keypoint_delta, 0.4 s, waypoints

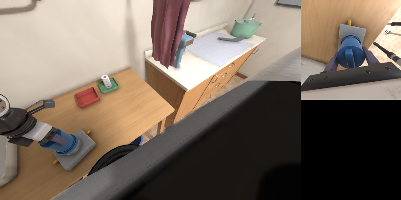R -370 401 120, 0 100 0, 98 0 -21, 69. Base. Camera 560, 0 79 62, 100 0 0

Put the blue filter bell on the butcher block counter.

R488414507511500496491499499 B500500500
